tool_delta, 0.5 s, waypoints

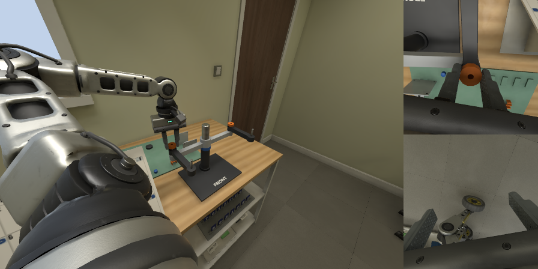R 336 503 -465, 0 100 0, -42 0 -91, 110. L -114 290 427, 0 100 0, -90 0 -43, 30. Base. Head 55 30. Camera 1295, 0 50 87, 100 0 0

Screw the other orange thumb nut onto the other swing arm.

R500500500 L500500504501500500471 B500500500
